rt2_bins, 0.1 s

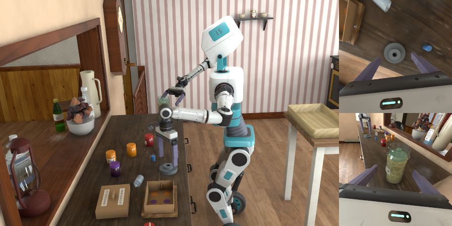R 459 -102 104, 31 87 -37, 94 -34 0, 128. L 316 662 64, 0 -1 -100, 71 -71 1, 114. Base. Camera 8 2053 837, 19 -92 -35, -98 -18 -5

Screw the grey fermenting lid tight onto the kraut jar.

0 128 128 128 128 128 128 0 128 128 128 128 128 128 29 128 128 128
